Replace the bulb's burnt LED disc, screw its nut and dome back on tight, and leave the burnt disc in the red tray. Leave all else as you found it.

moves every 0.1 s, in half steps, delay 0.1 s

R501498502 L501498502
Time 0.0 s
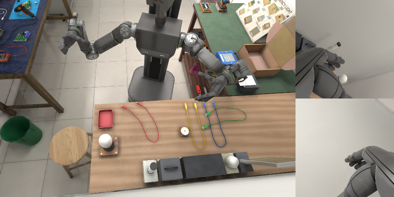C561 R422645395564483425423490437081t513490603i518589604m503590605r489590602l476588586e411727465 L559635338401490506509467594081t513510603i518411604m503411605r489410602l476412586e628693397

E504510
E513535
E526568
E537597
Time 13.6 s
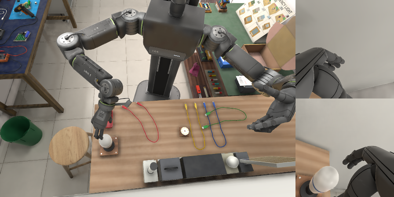C561 R465677305496599491460490409070t513498604i520580605m505580605r492534556l482533550e423638386 L571585292401490506509467594081t513510603i518411604m503411605r489410602l476412586e640643351

R485536456516522491500e533484455
R488544458514520492500e534484459 Le500500500
R492548471509514495500e527486469
R494552487e516488483
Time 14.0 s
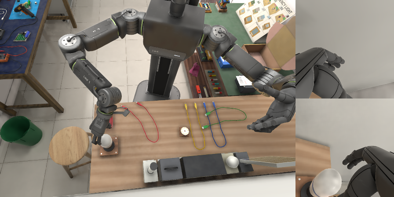C561 R463683298500600499450499413068t513499604i520579605m505580605r492534556l482533550e428636380 L571585292401490506509467594081t513510603i518411604m503411605r489410602l476412586e640643351

R497548497e511488488
R499546502e507490494
R499532502e508494491
hold
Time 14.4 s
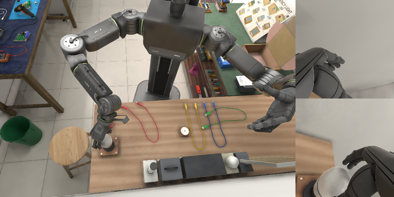C561 R463690297500600500448500414068t513499604i520579605m505580605r492534556l482533550e430634378 L571585292401490506509467594081t513510603i518411604m503411605r489410602l476412586e640643351

hold
Rt500503500i500496500m500498500
Rt500508500i500490500m500492500
Rt500512500i500488500m500488500
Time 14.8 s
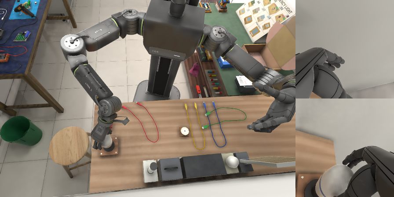C561 R462693297500600500448500414066t513500605i520578605m505579605r492534556l482533550e430634378 L571585292401490506509467594081t513510603i518411604m503411605r489410602l476412586e640643351

Rt500505500i500494500m500493500
Rt500499500i500500501m500498500
Rt500511500i500494500m500496499r500500499l500500499
Rt501523497i499488499m500490498r500500497l500500498
Rt502532494i499483498m500486497
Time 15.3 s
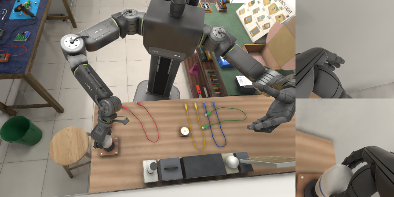C561 R462692297500600500448500414051t513507605i520571606m505571605r492534555l482533549e430634378 L571585292401490506509467594081t513510603i518411604m503411605r489410602l476412586e640643351

Rm500486497r500500498l501500498
Rt502531493i498482497m500485496r500500498l501501498
Rr500500498
Rr500500498l500500498
hold
Rt503531493r500500498l500500498
hold
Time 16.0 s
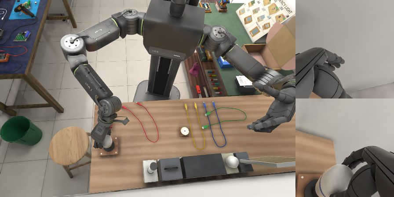C561 R462692297500600500448500414049t513508605i520570605m505570605r492534550l482533545e430634378 L571585292401490506509467594081t513510603i518411604m503411605r489410602l476412586e640643351

R501498502498484501500t502529494i499484498m500487497r500500498l500501498
R501498502498454501500t502528494i499485498r500501498
R501498502500424500500t502527495
R501498502500406500500t499527495m501488498l500501499
R501500502500400500500t496526495r499501499e474502533 Le497500497
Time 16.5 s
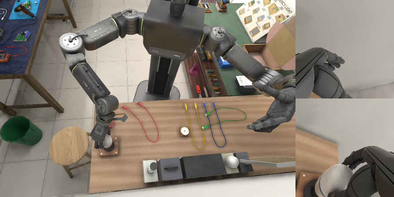C561 R462692297500600500465500406049t517508605i519571605m504569605r492535548l482534543e427634381 L571585292401490506509467594081t513510603i518411604m503411605r489410602l476412586e640643351

R501500502498398499500
R501500502498400499500
R499500502498400499500t500525495i499485498r500501500
R499498502498416499500t502524496
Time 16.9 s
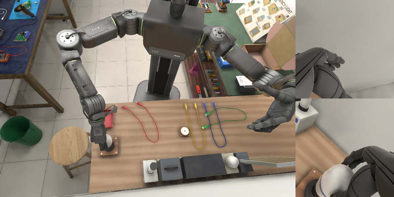C561 R463692297500600501520501402050t511508604i520571605m505570605r491535547l482535542e424635386 L571585292401490506509467594081t513510603i518411604m503411605r489410602l476412586e640643351

R499498502498444501500i498486499m500488498
Ri498487499
hold
R499500502500498500500
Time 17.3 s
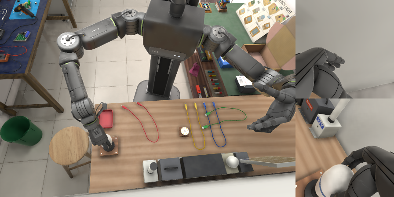C561 R463692297500600500554500416050t512508604i520571605m505570605r491536547l482535542e424638385 L571585292401490506509467594081t513510603i518411604m503411605r489410602l476412586e640643351

Rt502526495i498485498m500487497
Rt502520497i499488499m500490498
R499500502500498500500t500507500i500496500m500497500
R499500502500494500500t500499500i500501500m500501500
R501500502500492500500t500499500i500501500m500501500
